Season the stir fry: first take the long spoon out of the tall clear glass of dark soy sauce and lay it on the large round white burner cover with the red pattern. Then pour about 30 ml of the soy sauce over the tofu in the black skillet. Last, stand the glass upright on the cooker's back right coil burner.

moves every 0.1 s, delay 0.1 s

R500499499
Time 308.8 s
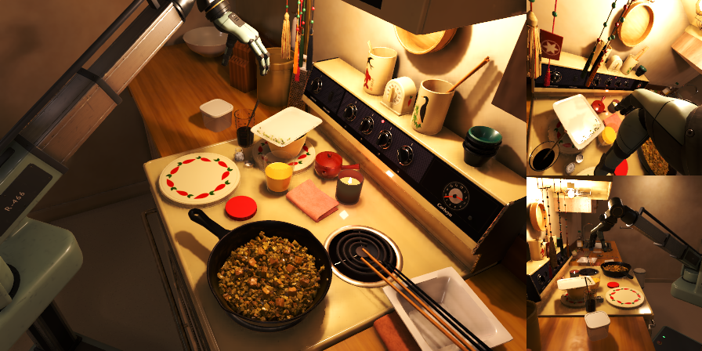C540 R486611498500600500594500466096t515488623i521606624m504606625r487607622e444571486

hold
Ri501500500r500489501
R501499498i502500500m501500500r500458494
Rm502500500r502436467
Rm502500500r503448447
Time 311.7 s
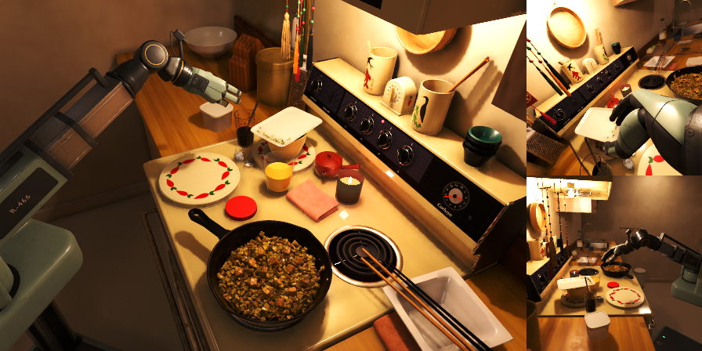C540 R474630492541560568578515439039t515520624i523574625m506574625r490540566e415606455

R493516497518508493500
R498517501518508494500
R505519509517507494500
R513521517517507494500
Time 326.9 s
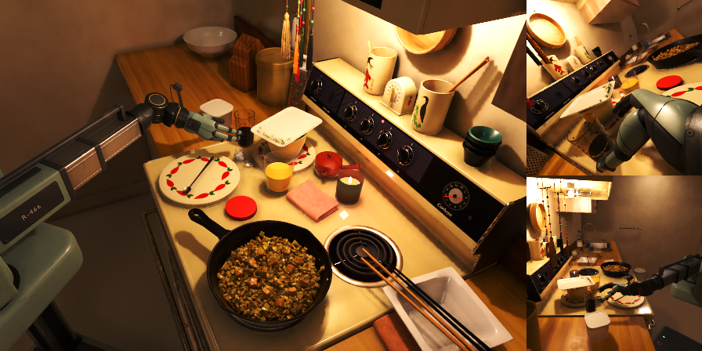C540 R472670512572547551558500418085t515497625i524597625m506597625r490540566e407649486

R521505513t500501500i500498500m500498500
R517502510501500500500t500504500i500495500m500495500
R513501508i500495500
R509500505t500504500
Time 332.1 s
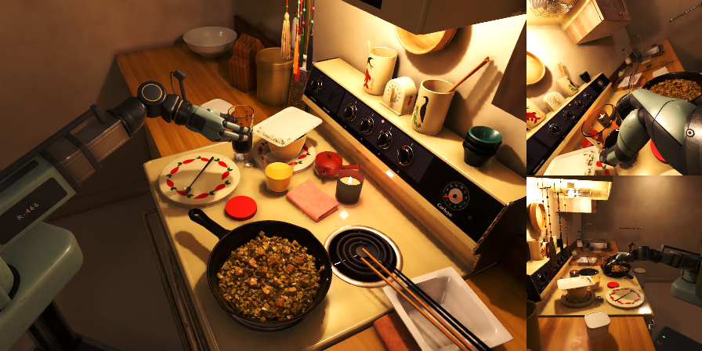C540 R484640463575547547553500415055t514507624i523578625m506577625r490543556e413625443

R508503446503502502500
R506504454504502503500
R506505460505501503500
R507506457507501504500
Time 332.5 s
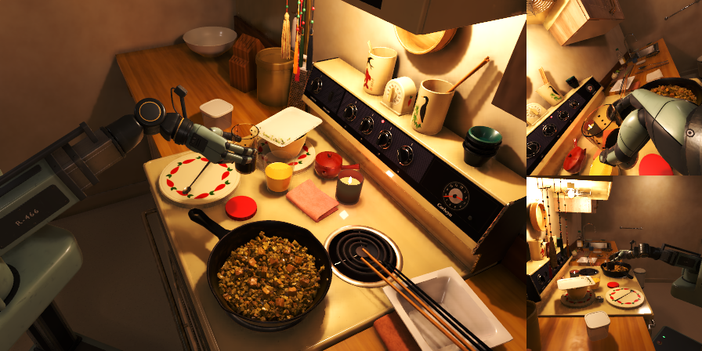C540 R486641443574548547551505414055t514507624i523578625m506577625r490543556e415625426

R508509449509501505500
R508510443511502506500
R508511441511502507500
R508511441511502507500
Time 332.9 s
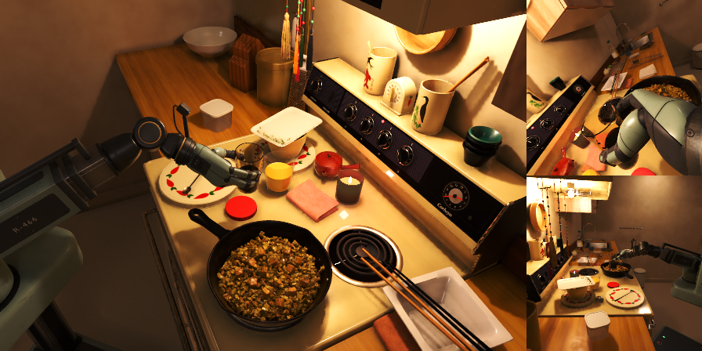C540 R489645426572547552550517415055t514507624i523578625m506577625r490543556e417626411

R509512442511501507500t504521498
R508511445512501507500
R508510449512501507500
R506509459513501508500
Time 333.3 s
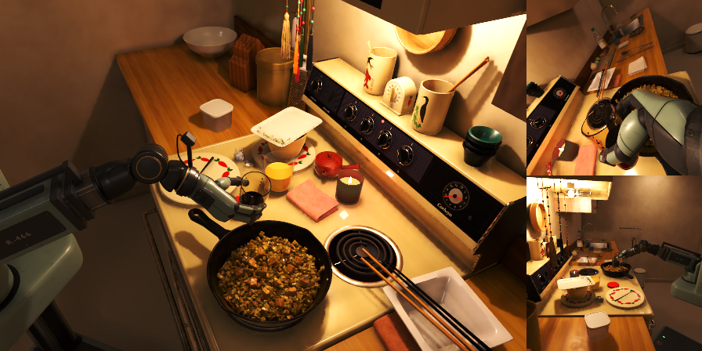C540 R492649406568545558547534418055t515507624i523578625m506577625r490543556e420627392

R504508470514501508500
R501506484515501509500
R500504493516501509500t501521498i499489498
R499504498516500510500
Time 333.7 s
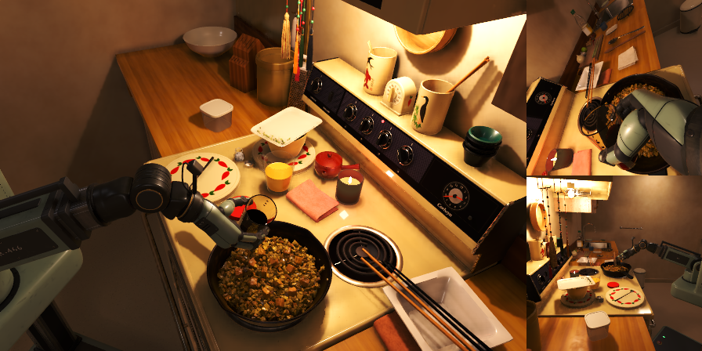C540 R493652395564541565542552425055t516507624i523578625m506577625r490543556e423627379

R500504500516500509500
R500505500516500509500
R500505500516500509500
R500505499514500508500
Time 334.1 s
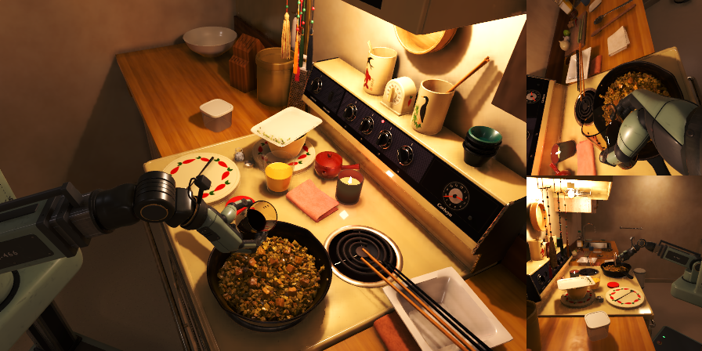C540 R493654395560534572535570438055t514507624i523578625m506577625r490543556e426626375

R500504499512500507500
R500503499509500505500
R500502499506500504500
R500501499504499502500
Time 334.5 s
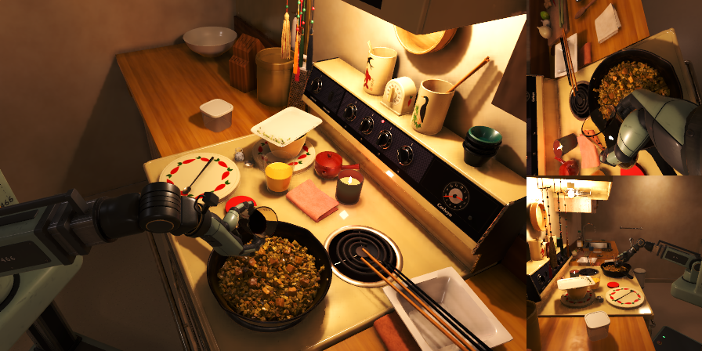C540 R493656395558527577528582450055t514507624i524578625m506577625r490543556e429627371

hold
hold
hold
hold
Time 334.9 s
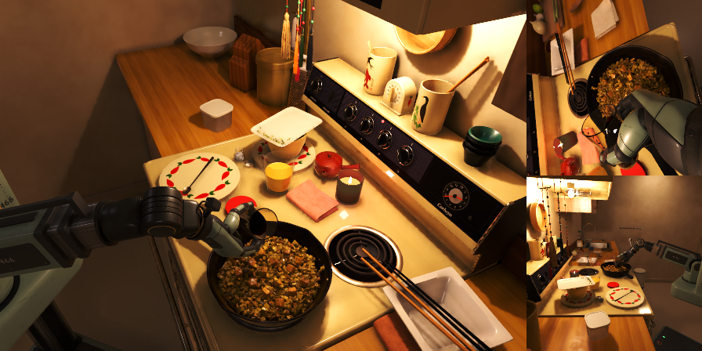C540 R493656395556526578527584453055t514507624i524578625m506577625r490543556e430628369

hold
hold
hold
hold
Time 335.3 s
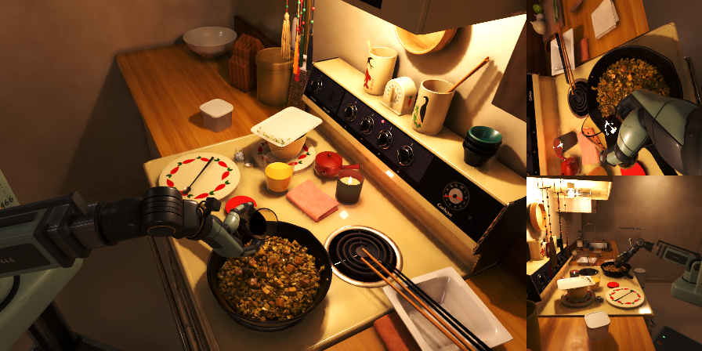C540 R493656395556526578527584453055t514507624i524578625m506577625r490543556e430628369

hold
hold
hold
hold
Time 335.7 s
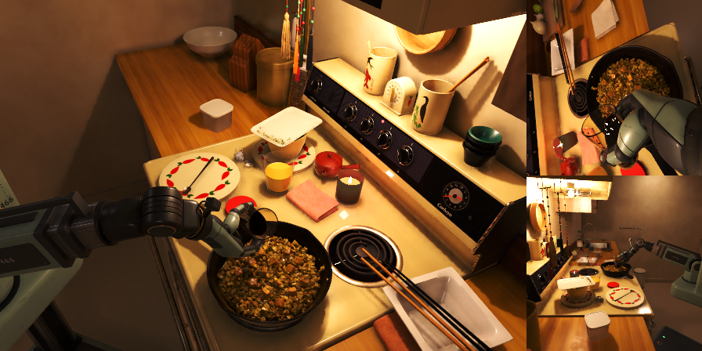C540 R493656395556526578527584453055t514507624i524578625m506577625r490543556e430628369

Rt504521499
hold
hold
hold
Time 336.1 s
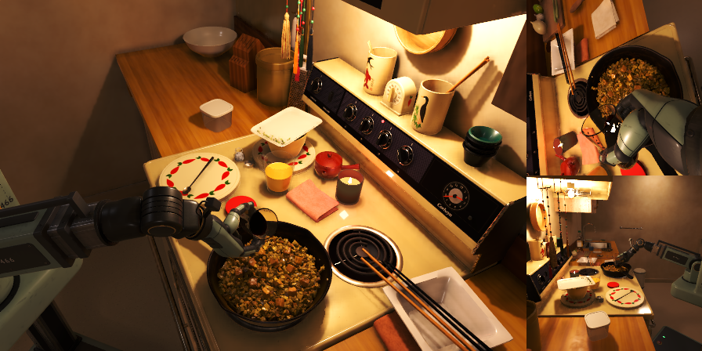C540 R493656395556526578527584453055t515507625i524578625m506577625r490543556e430628369

hold
Rt501521498
hold
hold
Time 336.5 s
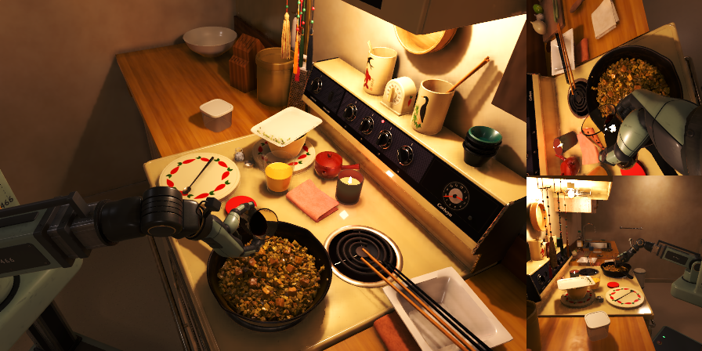C540 R493656395556526578527584453055t516507625i524578625m506577625r490543556e430628369

hold
hold
hold
hold
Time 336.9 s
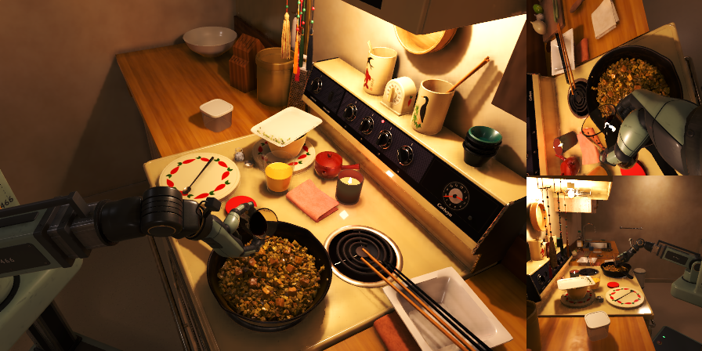C540 R493656395556526578527584453055t515507625i524578625m506577625r490543556e430628369

hold
hold
hold
hold
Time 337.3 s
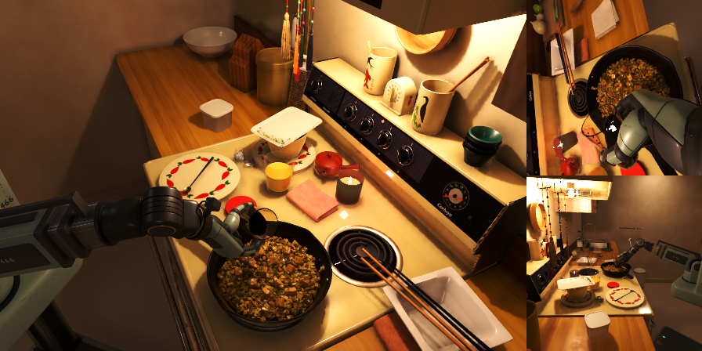C540 R493656395556526578527584453055t515507625i524578625m506577625r490543556e430628369

R500500499501500501500
R500501499503500502500
R500502499505500503500
R500503498508500504500
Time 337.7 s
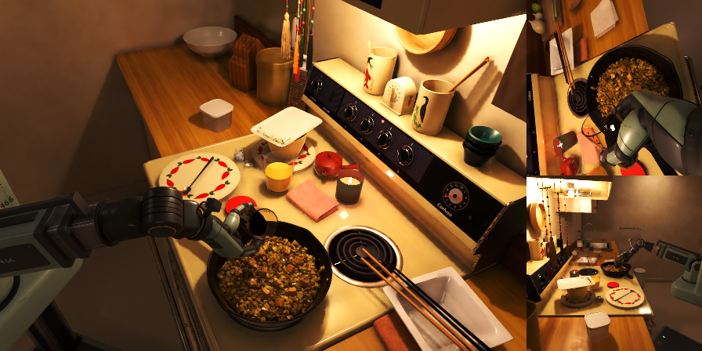C540 R493656395556525579526585454055t515507625i524578625m506577625r490543556e430628369

R501504498510500505500
R501505498511500506500
R501505498510500506500
R500505498509500506500
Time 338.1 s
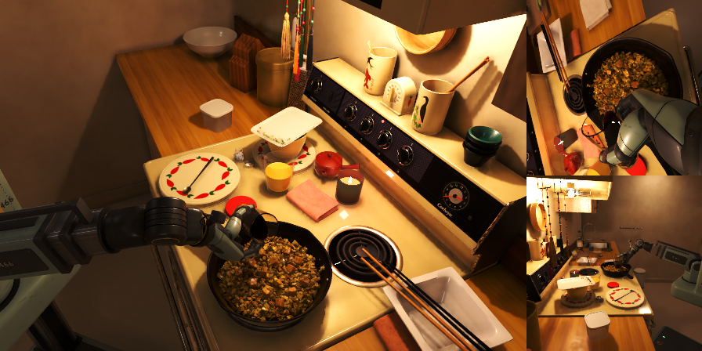C540 R493658395555520581521591463055t515507625i524578625m506577625r490543556e432630366

R500504498508500505500
R501503498508500504500
R501502498506500503500
R501501499504500503500
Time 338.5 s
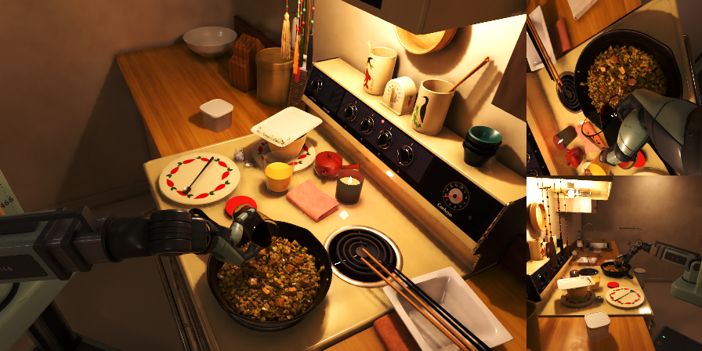C540 R493660395554514583515595473055t515507625i524578625m506577625r490543556e434632363

R500500499503500502500
hold
hold
hold
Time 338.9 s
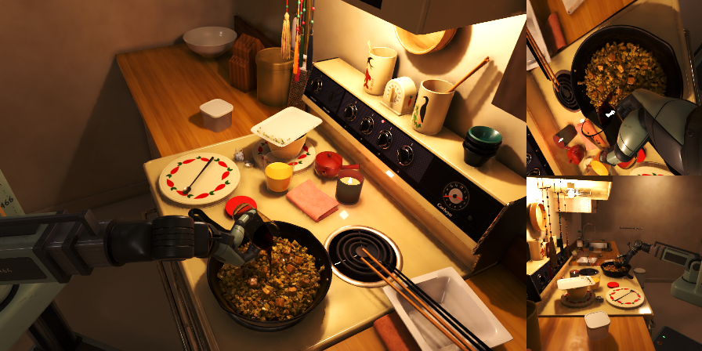C540 R493660395554512583513597478055t515507625i524578625m506577625r490543556e435632362

hold
hold
hold
hold
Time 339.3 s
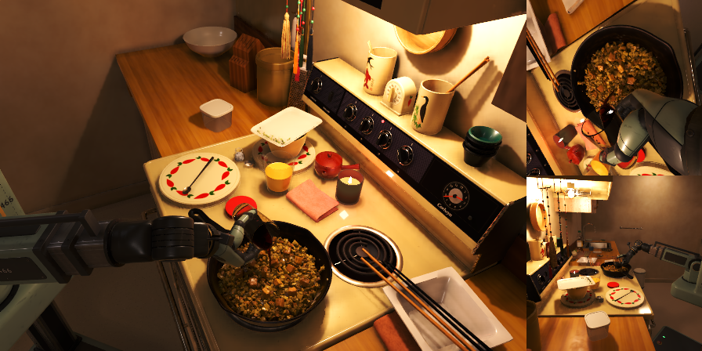C540 R493660394554512583513597478055t515507625i524578625m506577625r490543556e435632362

hold
hold
hold
R500499499499500500500
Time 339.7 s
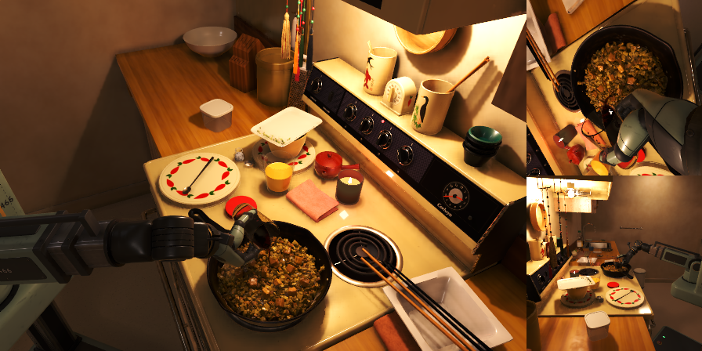C540 R493660394554512583513597478055t515507625i524578625m506577625r490543556e435632362

R500497500497500498500
R500495500494500497500
R500493500490500494500
R500491501487500492500
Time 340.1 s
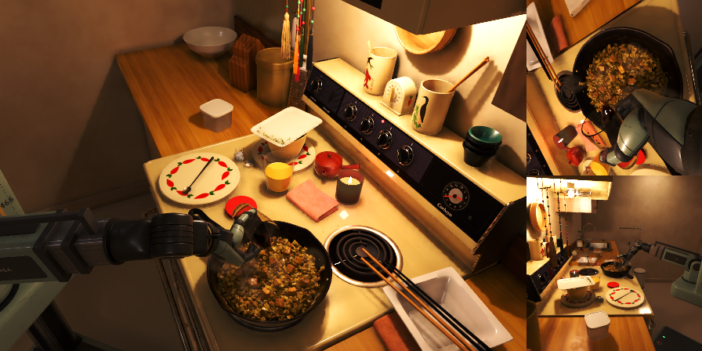C540 R493660395554514583515596474055t515507625i524578625m506577625r490543556e434632363

R500489501484500491500
R503488501482500490500
R508488502481500490500
R515487502481500489500
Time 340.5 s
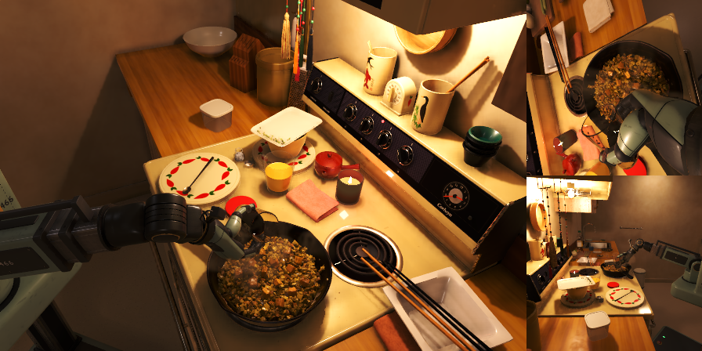C540 R493657395556524579524587456055t515507625i524578625m506577625r490543556e431628368

R521487503482500489500
R526487503482500489500
R530487503482500489500
R533488503482500489500
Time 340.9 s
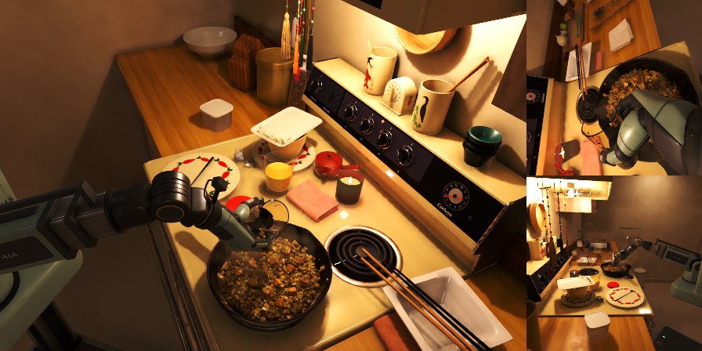C540 R500653396560535572535570438055t515507625i524578625m506577625r490543556e434625375

R537490505482500489500
R542492506483499490500
R548494508484498490500
R553497508485497490500
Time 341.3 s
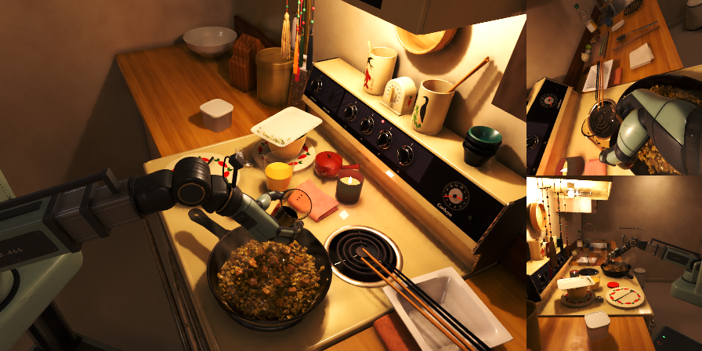C540 R514650397564542564544548424055t515507625i524578625m506577625r490543556e443624383

R556498509485496490500
R557498509486496490500
R558498508486496490500
R557499508486497490500
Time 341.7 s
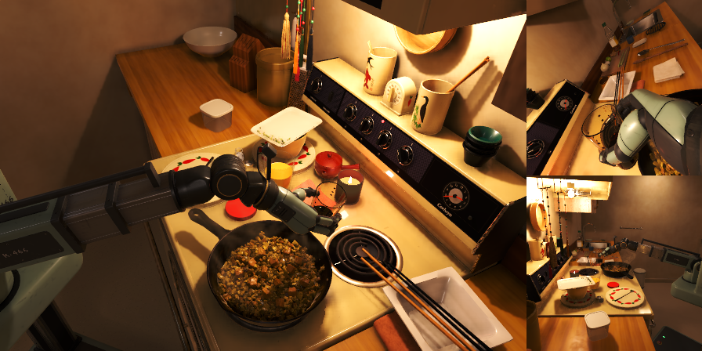C540 R534649401567546558552527419055t515507624i523578625m506577625r490543556e459626389

R552499508487497491500
R545499507489497492500
R533499505492498494500
R522498502494499496500t501522498i499489499
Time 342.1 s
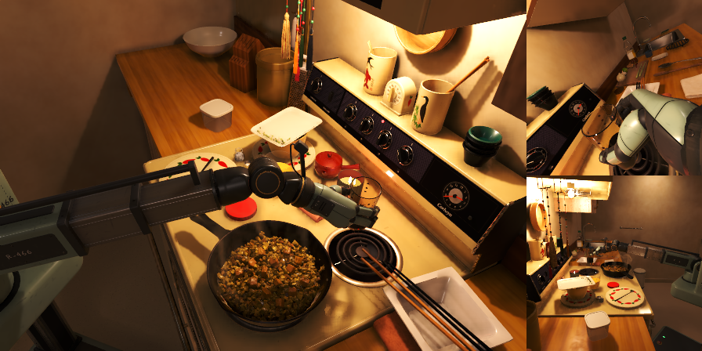C540 R553649404570548553558507419055t515507624i523578625m506577625r490543556e476630394

R510498501
hold
R500499499
hold
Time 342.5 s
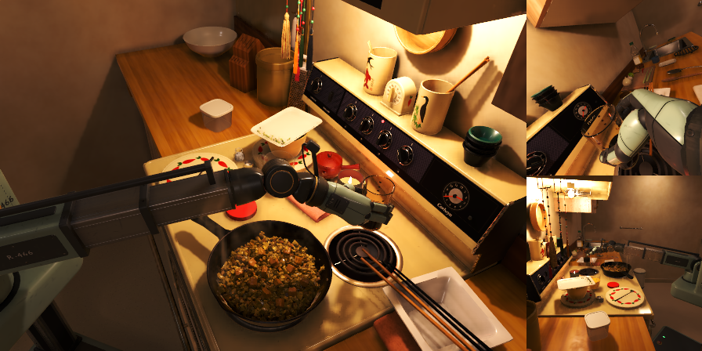C540 R559649405571548551559500419055t514507624i523578625m506577625r490543556e481631395

hold
hold
hold
hold
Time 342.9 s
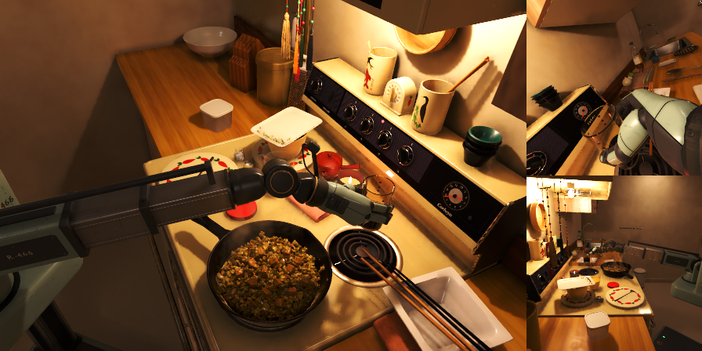C540 R559649405571548551558500419055t514507624i523578625m506577625r490543556e481631395

Rt503522498
hold
hold
hold
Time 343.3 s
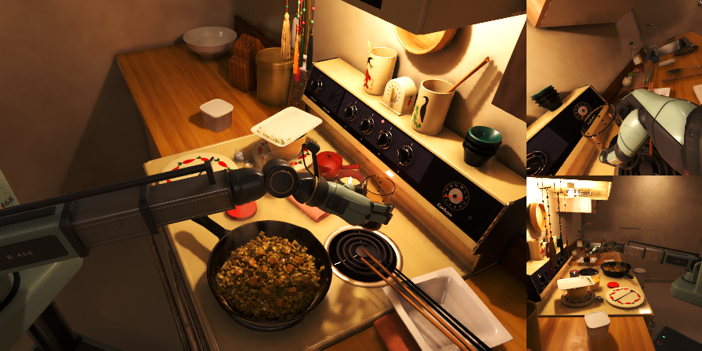C540 R559649405571548551558500419055t514507624i523578626m506577625r490543556e481631395

hold
hold
hold
hold
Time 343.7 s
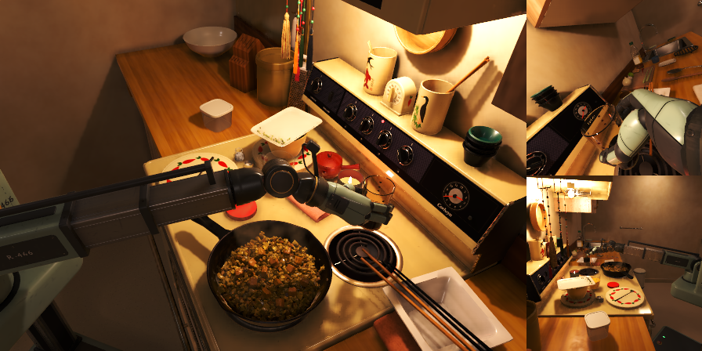C540 R559649405571548551558500419055t514507624i523578626m506577625r490543556e481631395

hold
hold
hold
hold
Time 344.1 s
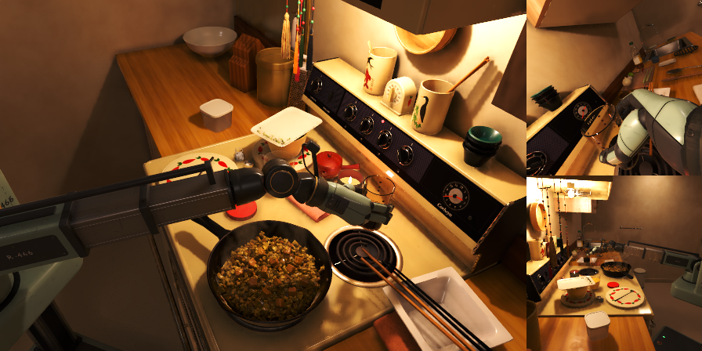C540 R559649405571548551558500419055t514507624i523578626m506577625r490543556e481631395

hold
hold
hold
hold
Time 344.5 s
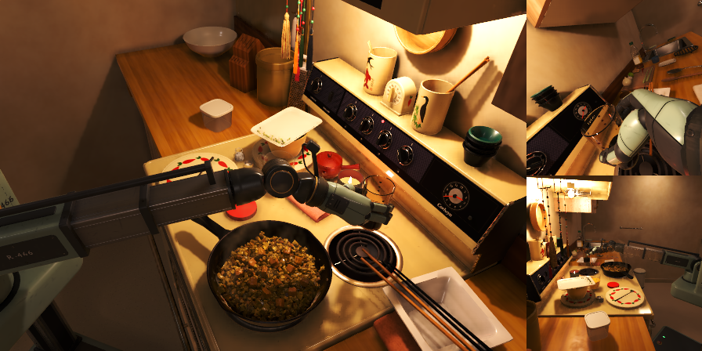C540 R559649405571548551558500419055t514507624i523578626m506577625r490543556e481631395

hold
hold
hold
hold
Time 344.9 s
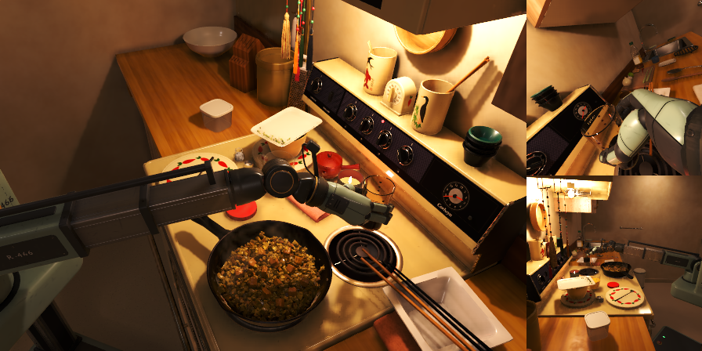C540 R559649405571548551558500419055t514507624i523578626m506577625r490543556e481631395

hold
hold
hold
hold
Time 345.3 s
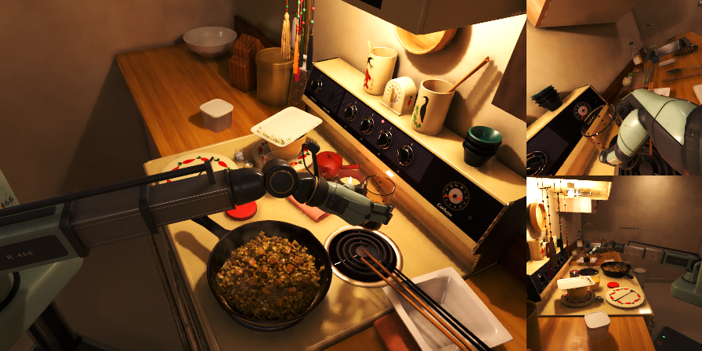C540 R559649405571548551558500419055t514507624i523578626m506577625r490543556e481631395

hold
hold
hold
hold
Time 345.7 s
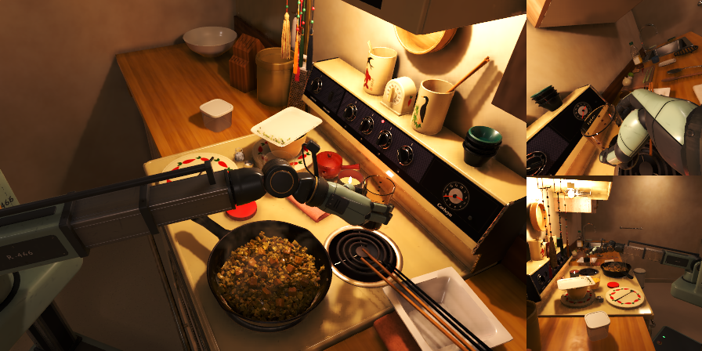C540 R559649405571548551558500419055t514507624i523578626m506577625r490543556e481631395

R500503499
R500509499
R499518499
R499525499
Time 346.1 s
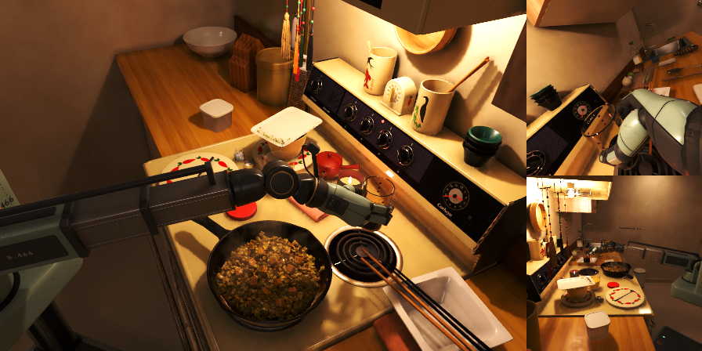C540 R559651405571548551558500419055t515507624i523578626m506577625r490543556e481632395

R499530499
R500532499
R500529499
R500525498
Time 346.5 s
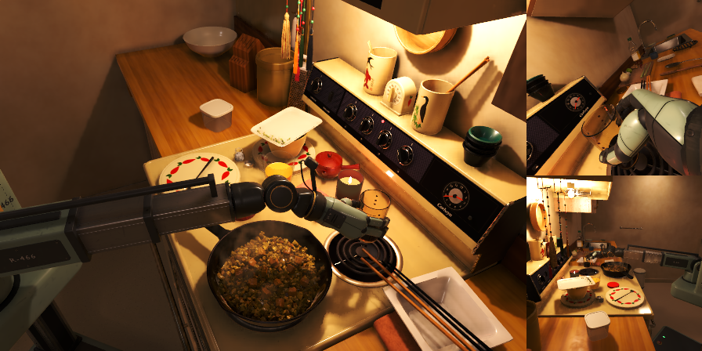C540 R559661405571548551558500419055t515507624i523578626m506577625r490543556e481641395

R500518498
R499513498
R499507499t504522498i499488498
R499504499
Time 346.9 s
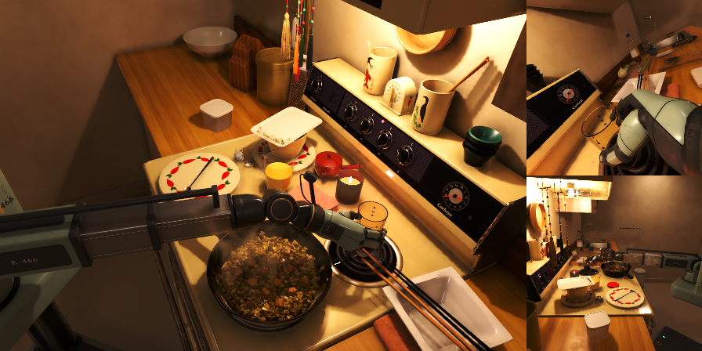C540 R559669405571548551558500419055t515507624i523578626m506577625r490543556e481648395

hold
R500500499
hold
Rt501522498m500489498
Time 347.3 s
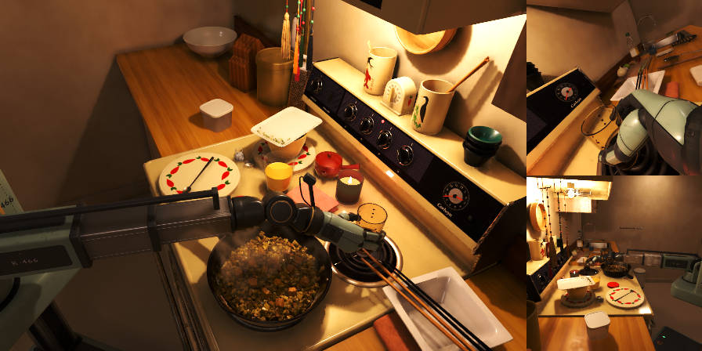C540 R559670405571548551558500419055t516507625i524578625m506576625r490543556e481649395

hold
hold
hold
Rt500515499i499493499m500493498
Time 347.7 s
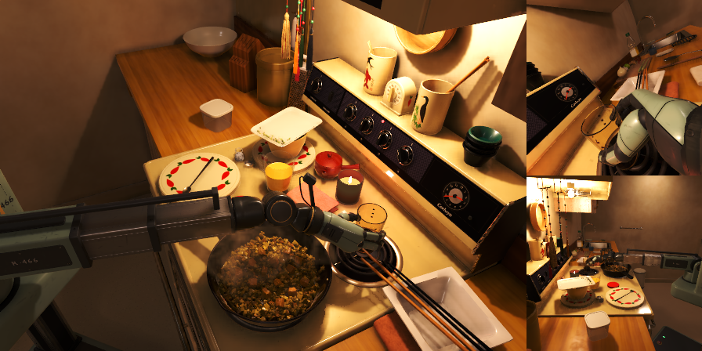C540 R559670405571548551558500419055t516507625i524577625m506576626r490543556e481649395

Rt500503500i500498500m500498500
Rt500499500i500501500m500501500
hold
Rt501500500i500501500m500501500
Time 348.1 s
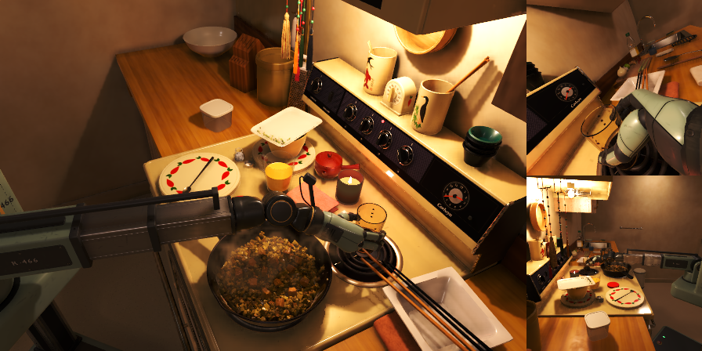C540 R559670405571548551558500419058t516504624i524578626m506577626r490543556e481649395

Rt501500500i500501500m500501500
Rt501497500i500504500m500504500
Rt500494500i500510500m500510500r500499504
Ri500510500m500512500r500498506
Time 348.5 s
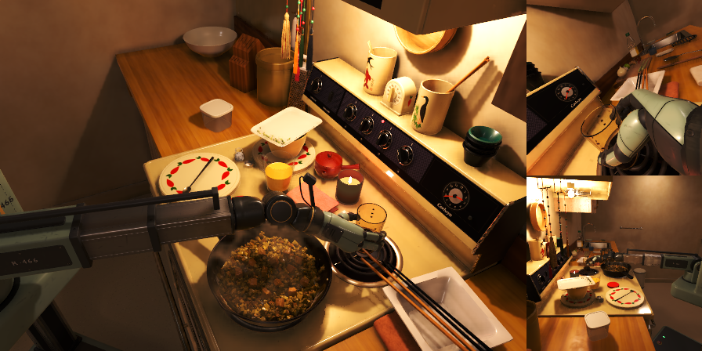C540 R559670405571548551558500419061t516503624i524580626m506579626r490543556e481649395

Rt499498500r500497507
Rt499500500i500504500r500499505
R499498498t499497500i500505500m500505500r500500504
R496496497t500493500i500508500m500508500
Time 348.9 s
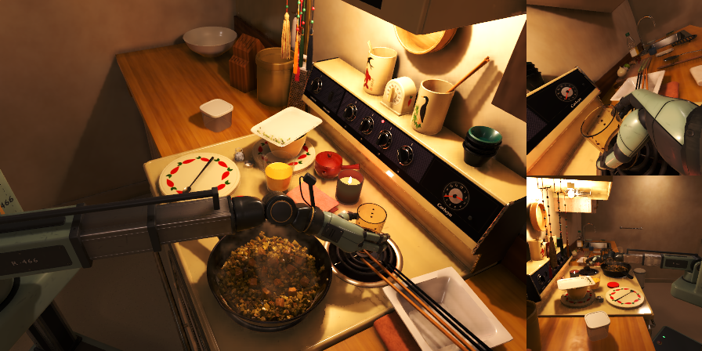C540 R559670405571548551558500419077t515499624i524590626m507590626r490540563e481649395

R493492494i500508500m500508500r500500502
R490489492t500497500
R487485489t500501500
R484482488t500502500
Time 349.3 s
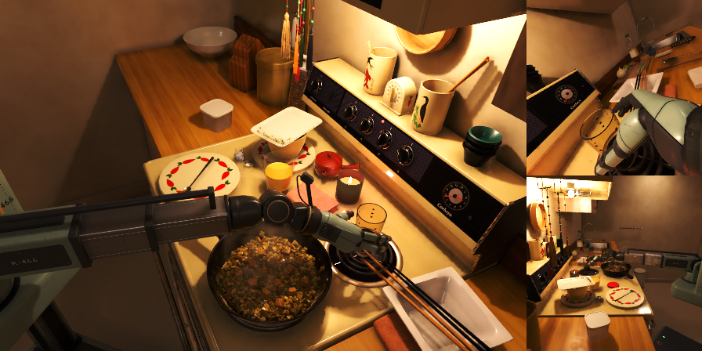C540 R557668403571548551558500419092t515492624i524599626m507599626r490540566e479647394

R481477485t500502500
R478473483
R475467480
R474465480
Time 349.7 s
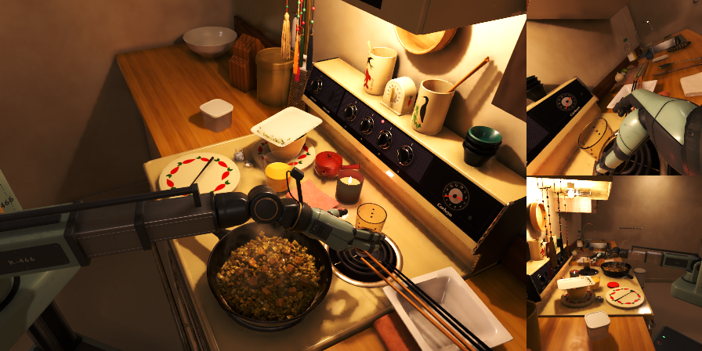C540 R551661398571548551558500419090t515494624i524600626m507599626r490540566e472641389

R475466481
R479471484
R485479488
R491486492
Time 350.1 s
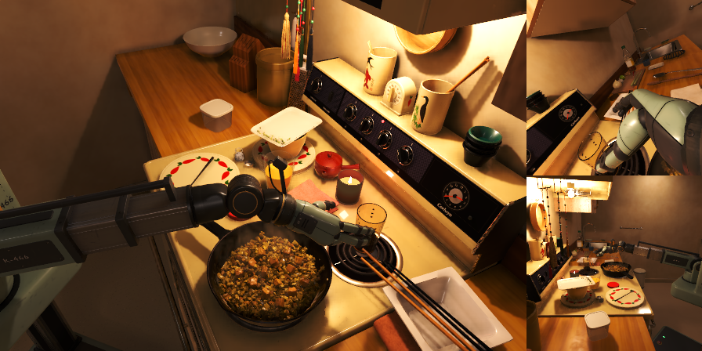C540 R541649392571548551558500419090t515494624i524600626m507599626r490540566e463631384

R496494496
hold
R500499499
hold
